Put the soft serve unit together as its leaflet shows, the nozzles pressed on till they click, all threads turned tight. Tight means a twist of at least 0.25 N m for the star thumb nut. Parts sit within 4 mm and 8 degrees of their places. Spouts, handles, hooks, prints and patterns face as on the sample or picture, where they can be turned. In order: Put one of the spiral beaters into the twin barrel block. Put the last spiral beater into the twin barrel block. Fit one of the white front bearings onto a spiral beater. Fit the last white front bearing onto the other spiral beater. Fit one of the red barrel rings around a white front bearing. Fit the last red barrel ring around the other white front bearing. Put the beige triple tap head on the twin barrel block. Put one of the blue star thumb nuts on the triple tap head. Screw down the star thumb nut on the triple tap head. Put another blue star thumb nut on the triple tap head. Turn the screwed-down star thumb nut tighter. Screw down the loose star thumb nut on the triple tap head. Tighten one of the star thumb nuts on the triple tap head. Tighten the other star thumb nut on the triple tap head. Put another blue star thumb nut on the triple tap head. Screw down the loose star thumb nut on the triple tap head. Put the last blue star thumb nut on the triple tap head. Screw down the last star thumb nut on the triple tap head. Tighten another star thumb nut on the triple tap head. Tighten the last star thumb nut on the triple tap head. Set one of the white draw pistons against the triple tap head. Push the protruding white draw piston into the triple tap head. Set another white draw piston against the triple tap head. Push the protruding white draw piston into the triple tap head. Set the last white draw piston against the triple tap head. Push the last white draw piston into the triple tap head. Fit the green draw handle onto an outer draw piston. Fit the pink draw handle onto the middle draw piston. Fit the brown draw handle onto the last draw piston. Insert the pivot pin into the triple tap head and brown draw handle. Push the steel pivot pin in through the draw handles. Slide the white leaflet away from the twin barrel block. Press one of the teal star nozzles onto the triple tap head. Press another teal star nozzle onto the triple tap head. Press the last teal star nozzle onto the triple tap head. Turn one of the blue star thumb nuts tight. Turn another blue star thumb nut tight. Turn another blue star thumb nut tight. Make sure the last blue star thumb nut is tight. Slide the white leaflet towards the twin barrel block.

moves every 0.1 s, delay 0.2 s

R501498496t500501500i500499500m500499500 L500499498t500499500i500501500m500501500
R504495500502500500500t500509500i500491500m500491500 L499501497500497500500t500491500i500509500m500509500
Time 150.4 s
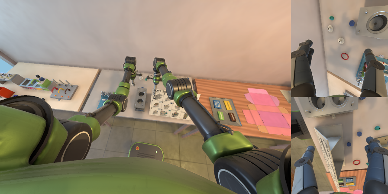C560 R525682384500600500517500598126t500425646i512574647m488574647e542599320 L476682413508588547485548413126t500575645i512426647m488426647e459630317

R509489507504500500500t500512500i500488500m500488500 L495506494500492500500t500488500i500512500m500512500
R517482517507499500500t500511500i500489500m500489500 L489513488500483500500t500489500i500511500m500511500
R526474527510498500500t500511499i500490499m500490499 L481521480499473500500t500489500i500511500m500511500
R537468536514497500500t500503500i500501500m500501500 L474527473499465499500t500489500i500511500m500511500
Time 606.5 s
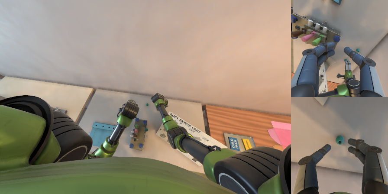C560 R542730353500600499402500482043t500469646i512529646m488529646e547648270 L478675319500600500483500599022t500520646i512481646m488481647e434652236

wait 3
R500500499501502500500
R500501499501504500500
R500503499500509500500
R500504500500513500500
R500505500500514500500
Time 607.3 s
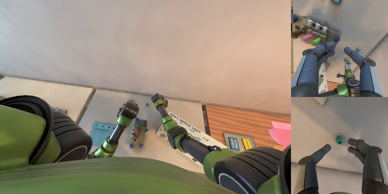C560 R542730352500600500401500484043t500469646i512529646m488529646e547648270 L478675319500600500483500599022t500520646i512481646m488481647e434652236

R500507500500512500500
R500512499500509500500
R500516499
R501518498
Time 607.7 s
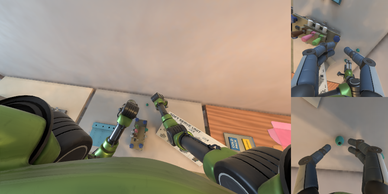C560 R542732353500600500400500497043t500469646i512529646m488529646e546646274 L478675319500600500483500599022t500520646i512481646m488481647e434652236

R501517499
R500511499
R500506499
hold
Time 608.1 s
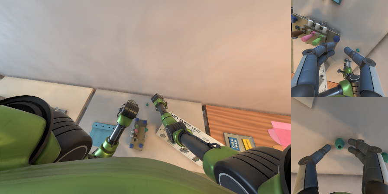C560 R542737353500600500400500502043t500469646i512529646m488529646e545644278 L478675319500600500483500599022t500520646i512481646m488481647e434652236

Rt500505500i500497501m500497501
Rt500512500i500489501m500489501
Rt500512500i500488500m500489500
Rt500513500i500487500m500487500
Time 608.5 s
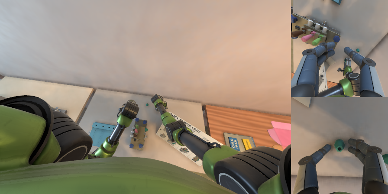C560 R542739353500600500400500502042t500470646i512529646m488529646e545644279 L478675319500600500483500599022t500520646i512481646m488481647e434652236

Rt500503499i500497499m500497499
Rt500509497i500493498m500494498
Rt500515493i500488495m500490496
Rt500517492i500485494m500487495
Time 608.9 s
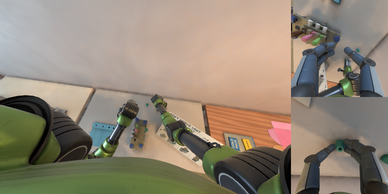C560 R542739353500600500400500502020t500481646i512519647m488518647e545644279 L478675319500600500483500599022t500520646i512481646m488481647e434652236

hold
Rt500512495i500487495m500489496
Rt500507498i500490497m500493498
Rt500503500i500494498m500496499
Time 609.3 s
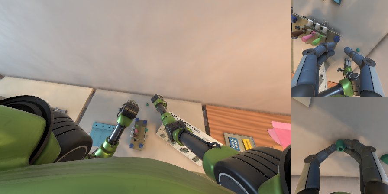C560 R542739353500600500400500502016t500484644i512518646m488517646e545644279 L478675319500600500483500599022t500520646i512481646m488481647e434652236

Rt500502500m500497499
hold
Rt500504499i500495499
hold
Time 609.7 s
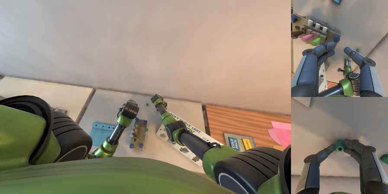C560 R542739353500600500400500502018t500483645i512518646m488517646e545644279 L478675319500600500483500599022t500520646i512481646m488481647e434652236

hold
R501500499
hold
hold
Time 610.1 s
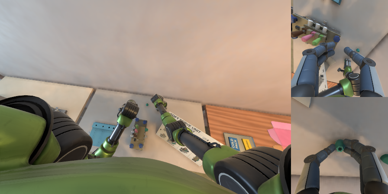C560 R542739353500600500400500502018t500482645i512518647m488517646e545644279 L478675319500600500483500599022t500520646i512481646m488481647e435652236

R501493499501500501500
R499484499501500503500
R490469495503498508500
R479456488504497514500
R466448478506496517500i500496499
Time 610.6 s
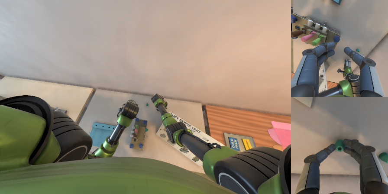C560 R542736353498600501400498502018t500482645i512517647m488517646e546645277 L478675319500600500483500599022t500520646i512481646m488481647e435652236

R456446469506496519500
R451449460506496520500
R450453453506495521500
R455457445506494522500
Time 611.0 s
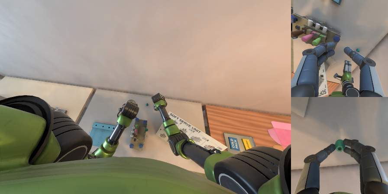C560 R531721347481598507402481497018t500482645i512517647m488517646e549651262 L478675319500600500483500599022t500520646i512481646m488481647e434652236

R461460437505494523500
R471465430504493525500
R481471424503492527500
R494480420502492531500
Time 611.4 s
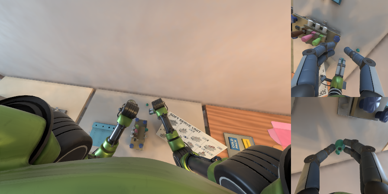C560 R516707330458590511409459490018t500482645i512517647m488517646e554655244 L478675319500600500483500599022t500520646i512481646m488481647e435652236

R505488418502492534500
R512500422502494538500
R514511429502497541500
R508523444503501542500
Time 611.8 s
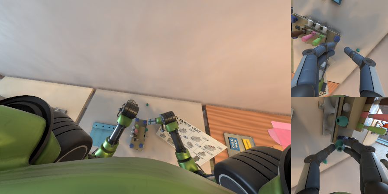C559 R513701305430571508429432481018t500482645i512517647m488517646e562653218 L478675319500600500483500599022t500520646i512481646m488481647e434652236

R499530459504504542500
R488531477506506540500
R481528489506507536500
R482520497505506527500m500498499
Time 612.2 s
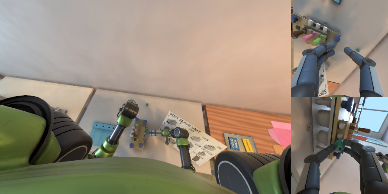C559 R514707288406532510467408478018t500482645i512517647m488517646e554646197 L478675319500600500483500599022t500520646i512481646m488481647e434652237

R487512500503504517500i500496498
R492505501501502509500
R495501500500501505500m500497500
hold
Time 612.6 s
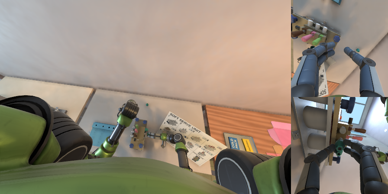C559 R509713286401503517493404474018t500482645i512517646m488517646e550648200 L478675319500600500483500599022t500520646i512481646m488481647e434652236

Ri500496499
R500500500
hold
hold
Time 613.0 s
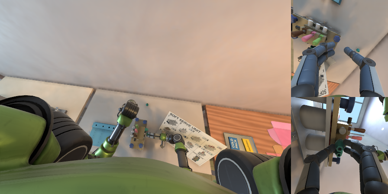C559 R508713286401500517496403474018t500482645i512517646m488517647e551648201 L478675319500600500483500599022t500520646i512481646m488481647e435652237

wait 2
R497499500500501499500
R494499500501501498500
R491499500
R490499500500501499500
R490500500
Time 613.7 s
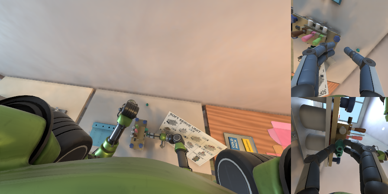C559 R508713286402501518495403474018t500482645i512517646m488517647e552648201 L478675319500600500483500599022t500520646i512481646m488481647e435652237

R490500501
R489500501
R488500502t500506498m500496499
R486499502t500507498i500495499
